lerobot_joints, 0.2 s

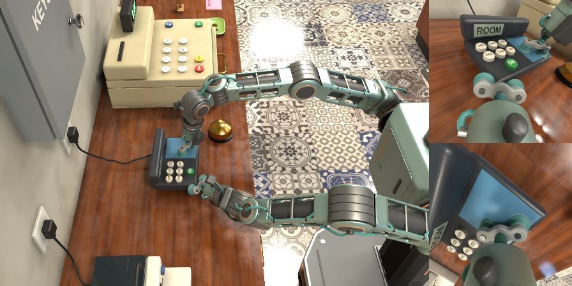R joints 119 -7 -5 40 -29 -64 -105, 757 -132 58, 20 11 -97, -65 -73 -21, 0. L joints 126 5 21 87 -24 12 141, 724 1 56, 66 -66 -35, -70 -71 1, 0. Torso joints 534. Camera 685 762 1125, -2 -65 -76, -100 3 -1
{"right_j1.pos": 119.0, "right_j2.pos": -6.7, "right_j3.pos": -4.5, "right_j4.pos": 39.7, "right_j5.pos": -29.2, "right_j6.pos": -64.0, "right_j7.pos": -105.0, "right_grip.pos": 0, "left_j1.pos": 126.4, "left_j2.pos": 5.3, "left_j3.pos": 21.3, "left_j4.pos": 86.9, "left_j5.pos": -23.8, "left_j6.pos": 12.3, "left_j7.pos": 140.9, "left_grip.pos": 0, "t1.pos": 534.4}

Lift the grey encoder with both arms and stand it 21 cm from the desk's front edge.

{"right_j1.pos": 122.6, "right_j2.pos": -11.3, "right_j3.pos": -4.3, "right_j4.pos": 44.8, "right_j5.pos": -29.8, "right_j6.pos": -59.4, "right_j7.pos": -102.5, "right_grip.pos": 0, "left_j1.pos": 128.9, "left_j2.pos": 10.5, "left_j3.pos": 18.1, "left_j4.pos": 92.0, "left_j5.pos": -27.7, "left_j6.pos": 11.6, "left_j7.pos": 136.5, "left_grip.pos": 0, "t1.pos": 533.5}
